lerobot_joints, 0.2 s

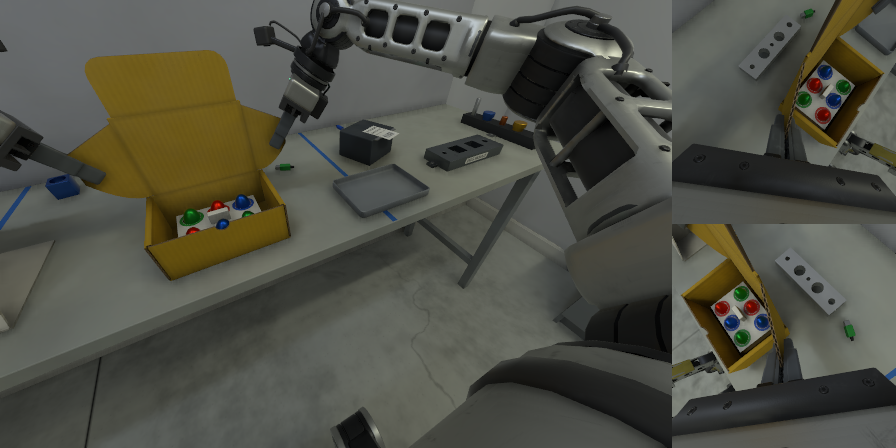R joints 108 42 -97 78 -62 68 -30, 564 -152 144, 24 49 -84, 90 -43 1, 2. L joints 100 41 -83 82 -74 73 -20, 557 129 153, 26 -48 -84, -88 -47 -1, 2. Torso joints 254. Base. Head -28 42. Camera 114 -39 334, 66 -35 -67, -47 -88 0
{"right_j1.pos": 107.8, "right_j2.pos": 42.2, "right_j3.pos": -97.0, "right_j4.pos": 78.5, "right_j5.pos": -62.2, "right_j6.pos": 68.4, "right_j7.pos": -30.4, "right_grip.pos": 2, "left_j1.pos": 100.3, "left_j2.pos": 40.8, "left_j3.pos": -83.0, "left_j4.pos": 82.1, "left_j5.pos": -73.5, "left_j6.pos": 73.2, "left_j7.pos": -19.6, "left_grip.pos": 2, "t1.pos": 254.3, "forward.pos": 0.0, "left.pos": 0.0, "turn_left.pos": 0.0, "pan.pos": -28.0, "tilt.pos": 41.9}

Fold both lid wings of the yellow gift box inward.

{"right_j1.pos": 110.8, "right_j2.pos": 44.6, "right_j3.pos": -99.9, "right_j4.pos": 87.1, "right_j5.pos": -68.1, "right_j6.pos": 62.8, "right_j7.pos": -14.8, "right_grip.pos": 0, "left_j1.pos": 102.1, "left_j2.pos": 42.5, "left_j3.pos": -85.3, "left_j4.pos": 89.5, "left_j5.pos": -79.3, "left_j6.pos": 69.5, "left_j7.pos": -4.2, "left_grip.pos": 0, "t1.pos": 254.2, "forward.pos": 0.1, "left.pos": 0.1, "turn_left.pos": 0.0, "pan.pos": -28.0, "tilt.pos": 41.9}
